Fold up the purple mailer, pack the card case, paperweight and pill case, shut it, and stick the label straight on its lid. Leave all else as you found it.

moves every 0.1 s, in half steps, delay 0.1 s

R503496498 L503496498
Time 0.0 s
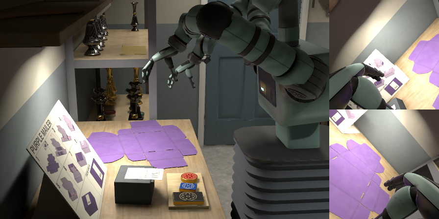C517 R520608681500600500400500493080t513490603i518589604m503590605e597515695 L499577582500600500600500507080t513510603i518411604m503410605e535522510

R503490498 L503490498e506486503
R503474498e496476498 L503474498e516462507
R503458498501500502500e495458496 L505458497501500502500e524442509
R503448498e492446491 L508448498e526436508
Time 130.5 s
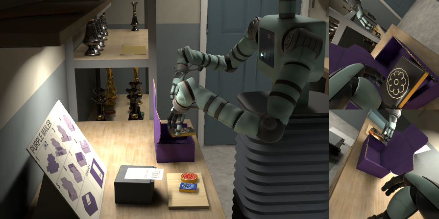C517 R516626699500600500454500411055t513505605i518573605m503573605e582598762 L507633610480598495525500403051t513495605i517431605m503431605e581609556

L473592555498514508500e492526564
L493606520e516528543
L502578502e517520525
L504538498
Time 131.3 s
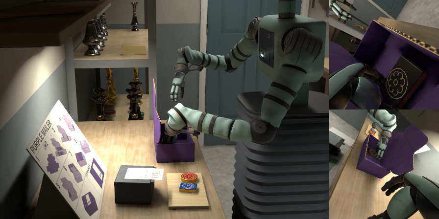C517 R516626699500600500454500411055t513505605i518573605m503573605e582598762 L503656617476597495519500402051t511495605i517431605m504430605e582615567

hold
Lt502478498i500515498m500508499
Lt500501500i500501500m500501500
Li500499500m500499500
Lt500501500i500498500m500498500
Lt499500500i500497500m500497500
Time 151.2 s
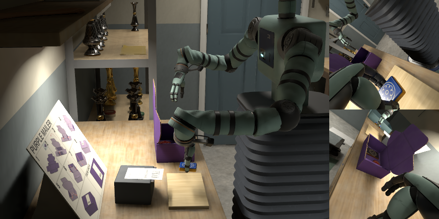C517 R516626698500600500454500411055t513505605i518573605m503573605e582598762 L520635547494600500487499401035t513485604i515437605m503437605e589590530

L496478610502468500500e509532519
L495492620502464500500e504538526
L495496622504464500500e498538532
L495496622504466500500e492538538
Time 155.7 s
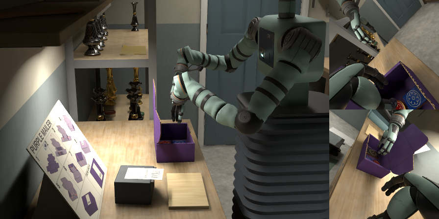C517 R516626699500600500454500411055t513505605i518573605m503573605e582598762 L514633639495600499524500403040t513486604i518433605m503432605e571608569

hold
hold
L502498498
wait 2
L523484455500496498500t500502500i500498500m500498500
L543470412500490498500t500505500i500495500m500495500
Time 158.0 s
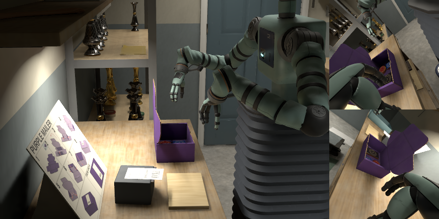C517 R516626699500600500454500411055t513505605i518573605m503573605e582598762 L542616584500600500544500410055t513494605i518427605m503427606e609594527

hold
hold
R485478453494470508500 L457490514506524508500
R468456404487440515500 L410484527513548517500e404518534
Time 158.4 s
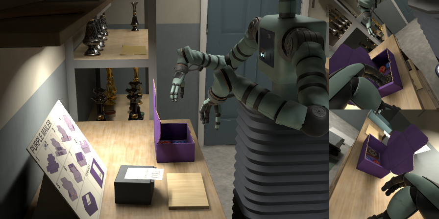C517 R516625697499600499457499410055t513505605i518573605m503573605e582598762 L541616584499600500542501409055t513494605i518427605m503427606e609594527

R458450387485430517500 L392482532517556521500e389516548
R456450389485428517500 L392480532517556521500e387504554
R452450397483426517500 L394476530515560517500e378484559
R447452411483426513500 L400472530515564513500e372462567
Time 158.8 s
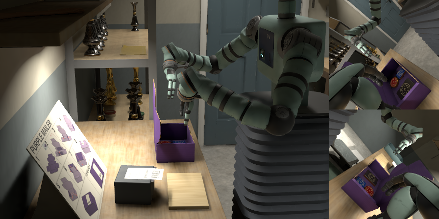C517 R505614670491598483517484403055t513505605i518573605m503573605e556596743 L514612592489598517493516402055t513494605i518427605m503427606e579594539

R434456434486426507500 L408468527514564509500e372440573
R427464454486430503500 L419470521512562505500
R451492475490456501500 L449494513506540504500
R484524493498486502500 L484524507
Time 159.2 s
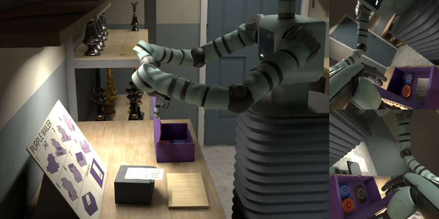C517 R492607658499595470559476423055t513505605i518573605m503573605e540584725 L497607596495595530454524414055t513494605i518427605m503427606e559584551

R504538502 L504536504
R508538504 L508536500
R504526502 L504524500
R500508500500500500500 L500508500500500500500
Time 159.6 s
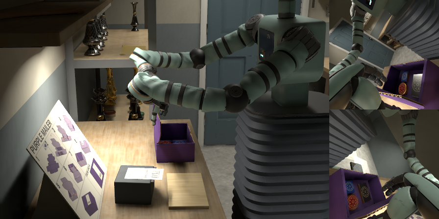C517 R492616658499595470561477424055t513505605i518573605m503573605e539585719 L497616596494595529452523415055t513494605i518427605m503427606e556585555

hold
R502498502
hold
L506496502
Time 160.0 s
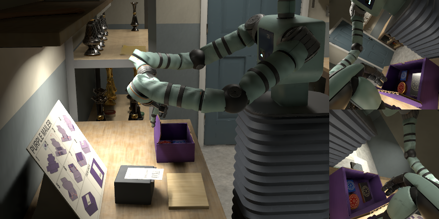C517 R491616658500595470561477424055t513505605i518573605m503573605e539585719 L496616596495595529452523415055t513494605i518427605m503427606e556585556

R504496500498508500500 L506496502502492500500
R504496500496524500500 L504496502504476500500
R506496500492534500500 L506496500506466500500
R510494501490538499500 L510494503508462500500
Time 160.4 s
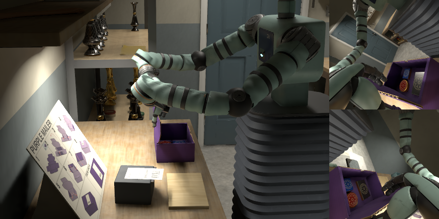C517 R491616658496595469552475418055t513505605i518573605m503573605e541588722 L496616597491595530463525411055t513494605i518427605m503427606e559588554

R512494501490540499500e541546524 L512494505510462503500
R514496499492538500500 L512496505508462502500
R514498497494538500500 L512498505506460500500
R514498495496540502500t501501500 L514498507504460500500
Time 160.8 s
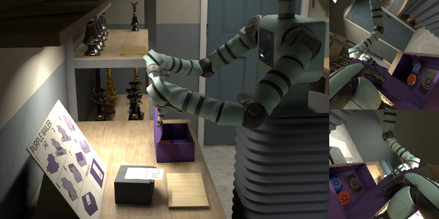C517 R494616657486593466522469407056t512505605i518573605m504573605e552599730 L498616598480593531494530405055t512495605i518427605m504427606e572598549

R514498493498540502500 L516498509502462500500e546536501
R515498491500540500500 L513498513500462500500
R517498487502540500500m499501500 L513498517498460500500
R519500481504538502500m499502500 L517500521496462502500
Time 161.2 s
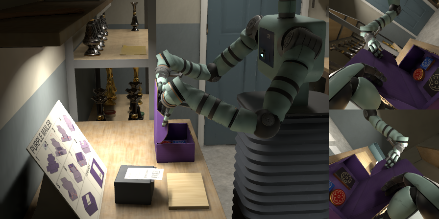C517 R496616656477593471497470405055t511505605i518573605m504572605e558604732 L500616599472593525519530407056t511495605i518427605m504427605e580603549

R517500481504530502500t503501499 L515500521496470504500
R511498489502516502500m499502500 L509498513498484504500t502498499
R504498496t503503500
Rm499502500 Lt503497500
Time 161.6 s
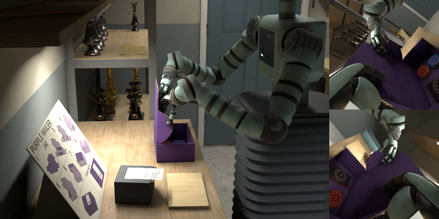C517 R498616653470593478480471406056t512504604i518573605m503573605e563608732 L502616602467593517535529411056t511496604i518427605m504427606e586608550

hold
Rt503503500
Lt503497500i500502500m500501499
R506498494504498504500 L506498504496504504500t501498500i500506500m500505499
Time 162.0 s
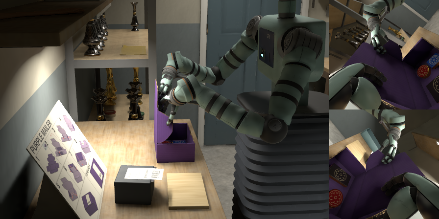C517 R498616653470593478481471406055t512505604i518573605m503573605e563608732 L502616602467593517535529411055t512495604i518427605m504427605e586608550

R511498489507496510500t503503501m500502501e505508488 L511500511491508510500m500505500
R515498487509496515500t503503501 L515502515491510514500i500505500m500505500
R517498487509494517500m501499500 L515502513491510516500i500505500m500505500
R515500487509492517500 L513502513489510515500i500505500m500505500
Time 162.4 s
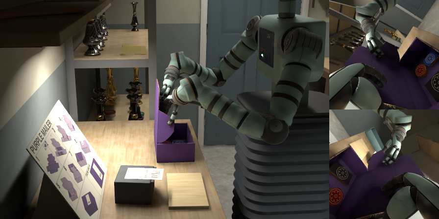C517 R500616651462591482487476404057t514504605i518573605m503575606e564609730 L504617604459590513526525407050t512496604i518434605m504433605e588609550

R513502487509490515500 L511502515489510515500i500505500m500505500
R511500489509490513500t500505500 L511502515489510517500i500505500m500504500e507514512
R509500490509490515500 L509504513489510517500i500504500m500504500e509514513
R509500490507490514500 L507504512487510515500i500504500m500504500e507508510
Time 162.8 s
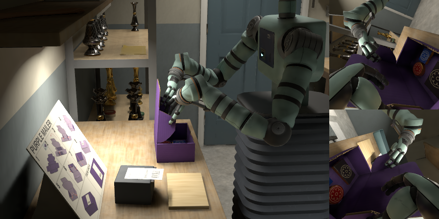C517 R502617649453587485497482402056t514505605i518573605m504574605e564610729 L506618607449586509515519403044t512496604i518440605m504438605e590612552

R509500490507490512500t499505500 L507502510487510515500i500504500m500504500e508506508
R511502491509490513500 L506504506487508517500i500504500m500504500
R511502491509490515500 L506504502487508517500i500504500m500504500
R508500492505492510500 L504502500489504517500i500504500m500504500
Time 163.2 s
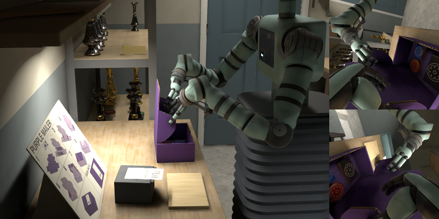C517 R504618647445583487506488401055t513506604i518573605m504574605e565610729 L507619608439579504507510401040t512496604i518444605m504443605e592613553

Rt500504500 L504502498493500518500i500504500m500504500
R502496500 L504502498495498518500i500504500m500504500
L502502500495496518500i500505500m500504500
L502502498495496518500i500505500m500504500
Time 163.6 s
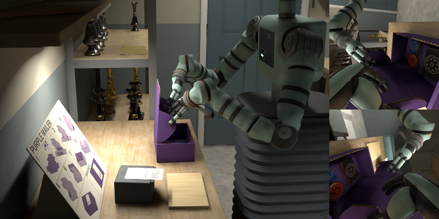C517 R504618646444582487508489401055t513506604i518573605m504574605e565610729 L507619608430572500507506400035t512495604i518448605m504447605e596615555

Rt500503500 L504504498495496518500i500505500m500504500
L502502498495496518500i500505500m500505500
L502502498495494518500i500505500m500505500
L502500498497496512500i500505500m500505500
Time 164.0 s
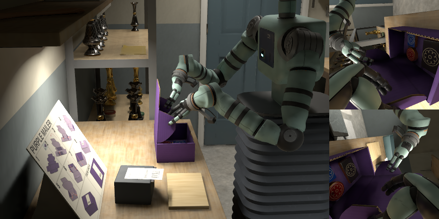C517 R504618646444582486507489401054t513506604i518573605m504574605e565610729 L506620607421560494510503401028t512494604i518455606m504453605e603619558

Rt499502500 Lm500505500
L502498500500500502500t500492501i500502499m500500499
Lt501476497i499511494m500504497
Lt503462491i498519489m500508495
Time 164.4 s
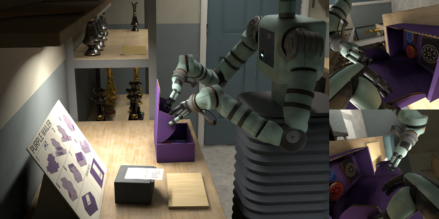C517 R504618646444582486507489401055t513506604i518573605m504574605e565610729 L506620607419559494510503401022t512492604i518459605m504456605e604619559

Lt504459485i497521486m501511494
Lt504470487i498514491m501508496
Lt504469485i496520487m501509497
Lt504468485i496521486
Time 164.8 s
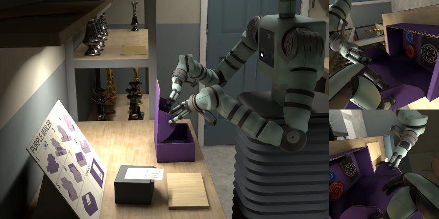C517 R504618646444582487507489401055t512506604i518573605m504574605e565610729 L506620606419558493510503401000t513475603i517466602m503464600e604619559

L504496502m501508497
R504500500500500502500 L504498498500500502500t504466483m501508496
R512504501500500506500 L512504499499500512500
R522510501499500512500t501502500 L522510503499500522500e551514517
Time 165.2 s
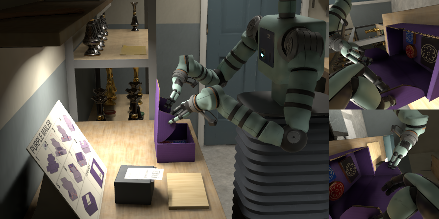C517 R504618646443581487508489401055t512506604i518573605m504574605e565610729 L507620606418557493510503401000t513477603i517468602m504467602e605619558

R526512504499500514500 L524514503498500528500e559514517
R524514503499500514500 L524516503498500530500e558508509
R522516501499500514500t502502501 L522518503498500530500e554502503
R522518501499500516500 L520520503498500530500e546496495
